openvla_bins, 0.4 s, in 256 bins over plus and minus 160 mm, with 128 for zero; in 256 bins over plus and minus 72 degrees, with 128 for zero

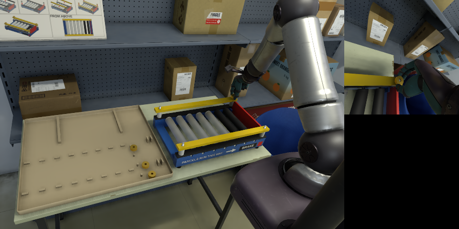R 299 -91 1169, -12 80 59, 6 -59 81, 19, tips 14 31 124, 24 66 125, 6 64 125, -10 43 56, -22 42 51. Base. Camera 710, 13 -80 -59

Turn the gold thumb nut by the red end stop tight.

129 129 128 129 120 122 60 126 115 131 129 137 130 128 135 130 128 128 128 128 128 128 128 128 128
